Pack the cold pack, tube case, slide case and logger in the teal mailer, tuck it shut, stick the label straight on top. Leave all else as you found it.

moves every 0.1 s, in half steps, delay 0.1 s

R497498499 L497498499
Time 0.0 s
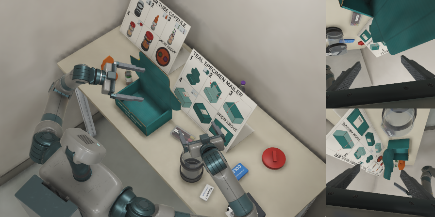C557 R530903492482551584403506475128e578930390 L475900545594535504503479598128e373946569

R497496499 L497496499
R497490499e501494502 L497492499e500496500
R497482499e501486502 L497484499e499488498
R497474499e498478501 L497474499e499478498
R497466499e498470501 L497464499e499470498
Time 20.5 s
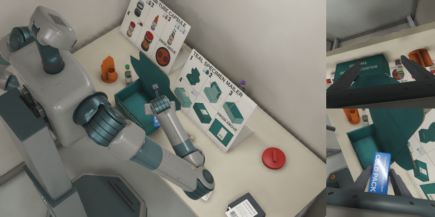C557 R489936536495587548599500511057e528889424 L423967564566564539450500586128e303891560

R419552602e440558614
R426550597
R435548590
R446544579
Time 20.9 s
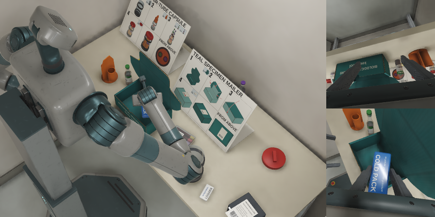C557 R475946553495588548599500511057e518900444 L423967564566564539450500586128e303891560

R458536564
R473522540
hold
R497500503
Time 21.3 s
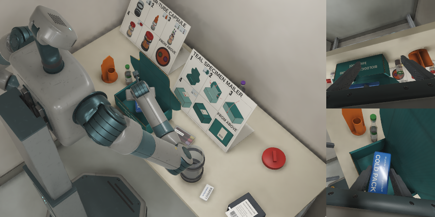C557 R469952564495587548599500511057e510904456 L423967564566564539450500586128e303891560

hold
hold
hold
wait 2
R501498497
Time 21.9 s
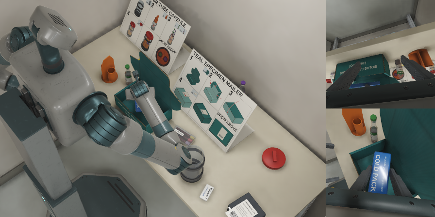C557 R468952565495587548599500511057e509904457 L423967564566564539450500586128e303891560

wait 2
R518508509500502500500
R531522519
R530546520
R518568511
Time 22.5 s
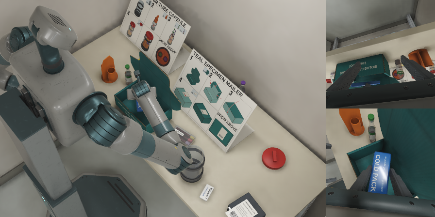C557 R471953566495587548599500511057e510904457 L423967564566564539450500586128e303891560

R506586500500500500500
R501590496 L499498498
R499582496e479514494
R499570496e482510497
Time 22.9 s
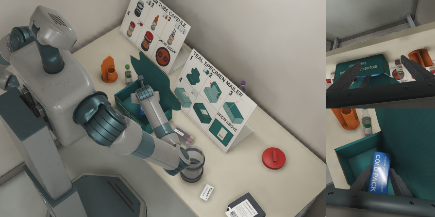C557 R473967568495588548599500511057e507906456 L423967564566564539450500586128e303891560

R501550497e489508499
R501534496e492506501
hold
R499504496500500500513
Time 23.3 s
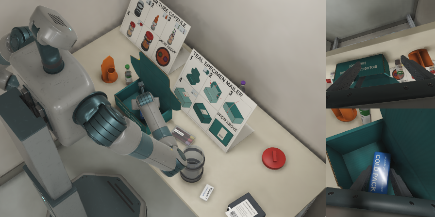C557 R473978568495588548599500510057e504908456 L423967565566564539450500586128e303891560

hold
hold
hold
hold
hold
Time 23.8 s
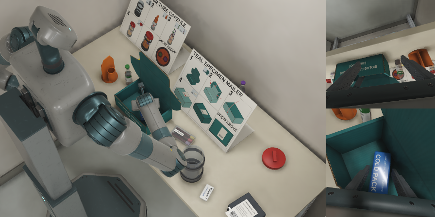C557 R473978568495588548599500511070e504908456 L423967564566564539450500586128e303891560

R499476496
R499452492
R500420487
R502400480
R503386476500498500500
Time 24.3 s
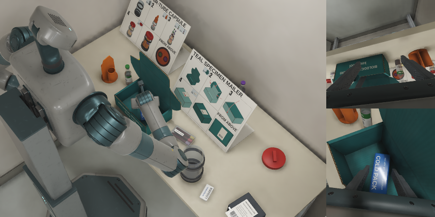C557 R473972567495588548599500510070e506907455 L423967565566564539450500586128e303891560

R506384467497496503500
R512402439491482505500
R524426410487468506518e588436461
R537458387485458505500
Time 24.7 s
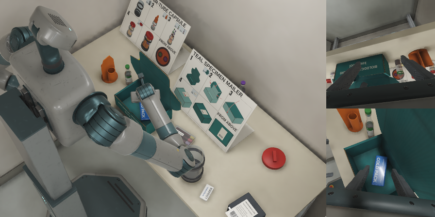C557 R474953561493588547599501513070e514902453 L423967564566564539450500586128e303891560

R549482377485456505500
R559502378487456504500
R569512383491458505500
R581522392492460502500
